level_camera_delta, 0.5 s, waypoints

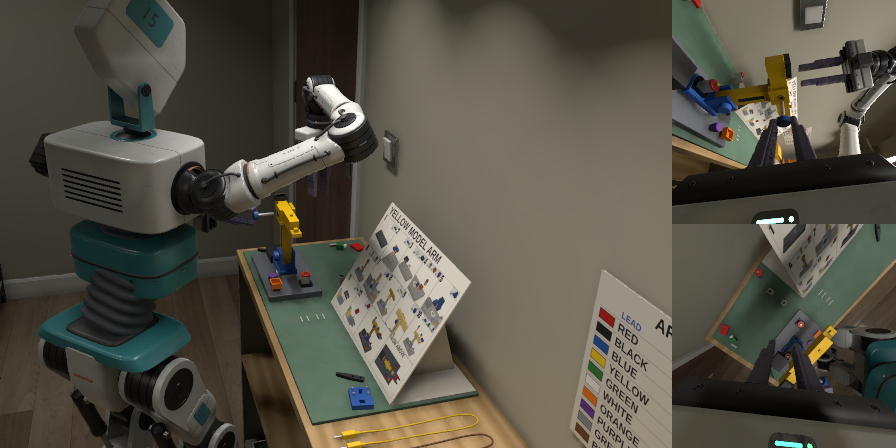R -27 633 1649, 0 100 0, -68 0 -73, 32. L -197 701 1632, 92 0 -39, 0 -100 0, 25. Base. Camera 1706, 1 40 91, 100 -3 0

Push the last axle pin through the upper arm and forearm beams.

L511499503500501500489 B500500500
